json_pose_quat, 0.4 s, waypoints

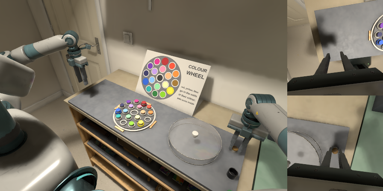R 635 -444 38, 0 0 -100, 0 -100 0, 25. L 506 424 146, 0 0 -100, 0 -100 0, 44. Base. Camera 54 -364 664, 64 47 -61, 58 -81 -1
{"right": {"position": [0.635, -0.444, 0.038], "rotation": [0.001, 1.000, -0.002, -0.001], "gripper": 0.025}, "left": {"position": [0.506, 0.424, 0.146], "rotation": [0.001, -1.000, 0.001, -0.001], "gripper": 0.044}, "base": [0.000, 0.000, 0.000]}

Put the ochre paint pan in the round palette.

{"right": {"position": [0.628, -0.412, 0.084], "rotation": [-0.001, 1.000, -0.002, 0.001], "gripper": 0.000}, "left": {"rotation": [0.000, -1.000, 0.000, 0.000]}}
